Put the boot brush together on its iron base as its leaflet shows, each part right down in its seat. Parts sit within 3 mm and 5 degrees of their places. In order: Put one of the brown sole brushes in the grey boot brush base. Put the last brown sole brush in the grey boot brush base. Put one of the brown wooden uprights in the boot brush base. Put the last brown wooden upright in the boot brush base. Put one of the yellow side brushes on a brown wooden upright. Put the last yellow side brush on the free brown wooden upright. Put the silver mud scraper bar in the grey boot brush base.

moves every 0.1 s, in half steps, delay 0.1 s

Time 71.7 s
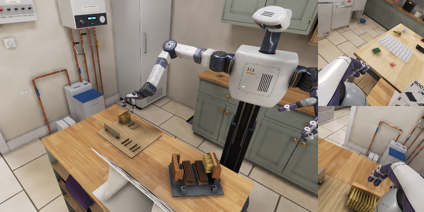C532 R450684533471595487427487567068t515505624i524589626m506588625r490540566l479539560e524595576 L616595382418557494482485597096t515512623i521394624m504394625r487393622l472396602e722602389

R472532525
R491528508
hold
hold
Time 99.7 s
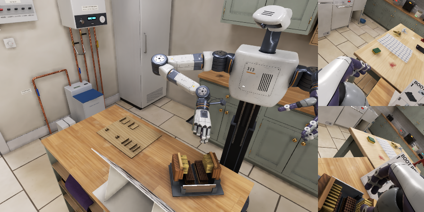C532 R559660430492597477495477403027t515526625i524568625m506568625r490540566l479539560e505602522 L616595382418557494482485597096t515512623i521394624m504394625r487393622l472396602e722601389

hold
hold
hold
hold
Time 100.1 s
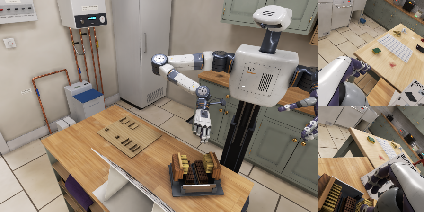C532 R559659430492597477495477403027t515526625i524568625m506568625r490540566l479539560e505602522 L616595382418557494482485597096t515512623i521394624m504394625r487393622l472396602e722601389

done
